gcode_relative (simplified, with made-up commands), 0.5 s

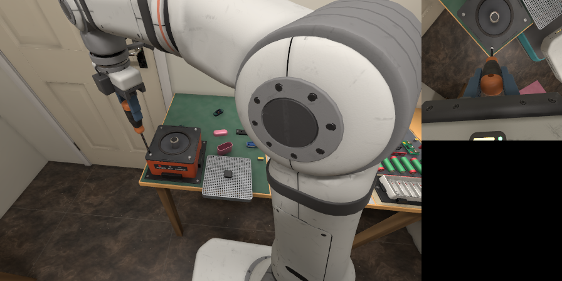R 341 406 275, 0 0 -100, -54 -84 0, 31. Base. Head 8 48. Camera 2 161 579, 66 9 -74, 14 -99 0

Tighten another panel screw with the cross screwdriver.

G91 G1 X-0.4 Y-4.1 Z-0.8 A0.0 B0.0 C60.2 S21.6
